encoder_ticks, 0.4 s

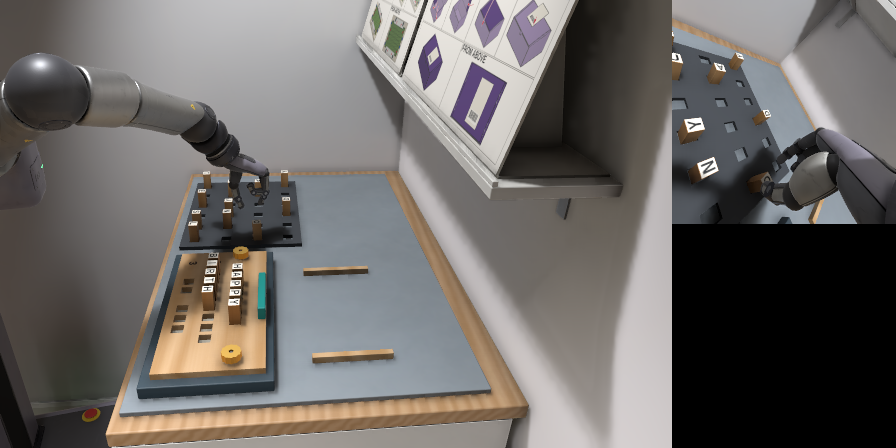R joints 135 43 42 116 -103 -44 66, 511 -102 94, -1 0 -100, 98 18 -1, 17, tips 13 19 104, 13 60 106, 6 36 62, -8 34 55. Torso joints 751. Base. Camera 389 -1061 552, 26 84 -47, 96 -28 3
3578,2537,2528,3370,876,1548,2798,17,13,19,104,13,60,106,6,36,62,-8,34,55,751,0,0,2048

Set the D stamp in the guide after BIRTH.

3460,2259,2596,3083,955,1448,3002,16,13,19,104,13,60,106,6,37,62,-9,34,55,751,0,0,2048
